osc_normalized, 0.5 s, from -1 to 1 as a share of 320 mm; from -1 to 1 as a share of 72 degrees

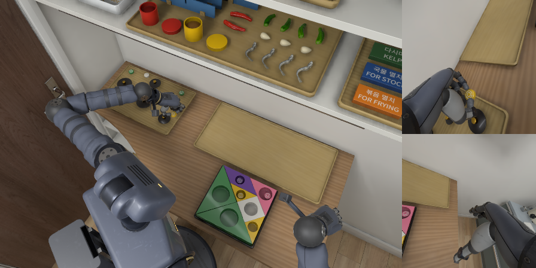R 492 -260 1077, 0 0 -100, 100 0 0, 96, tips 15 -12 123, 21 106 124, 4 106 125, -13 107 122, -28 104 102. L 387 452 903, -1 0 -100, -98 21 1, 11, tips 17 -28 107, 18 -64 108, 7 -45 63, -10 -42 56, -22 -41 51. Base. Camera 91 -295 2043, 26 44 -86, 84 -55 -3

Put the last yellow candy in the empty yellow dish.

[0.000, 0.000, 0.000, 0.000, 0.000, 0.000, -1.00, 0.000, 0.000, 0.000, 0.000, 0.000, 0.000, 0.000, 0.000, 0.000, 0.000, 0.000, 0.000, 0.000, 0.000, 0.000, 0.081, -0.435, -0.005, 0.003, 0.001, -0.070, 1.00, 0.000, 0.000, 0.000, 0.000, 0.000, 0.000, 0.000, 0.000, 0.000, 0.000, 0.000, 0.000, 0.000, 0.000, 0.000, 0.000, 0.000, 0.000]
